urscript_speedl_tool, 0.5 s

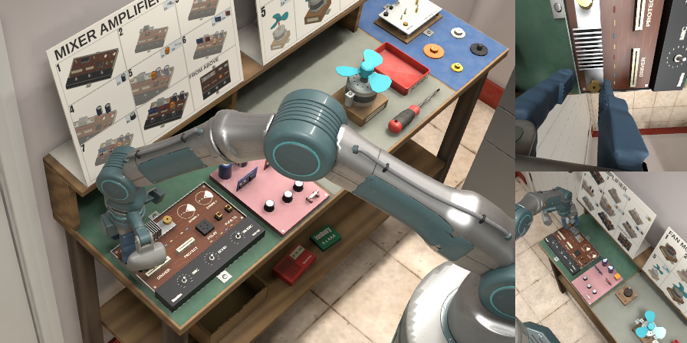R -135 1404 924, 1 100 0, 44 0 -90, 44. Base. Camera 1429, 6 77 63, 100 -8 0

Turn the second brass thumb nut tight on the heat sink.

speedl(in_tool([-0.020, -0.012, 0.000, 0.00, 0.00, 0.00]), a=5)
rq_move(132)
set_base([0.000, 0.000, 0.000])
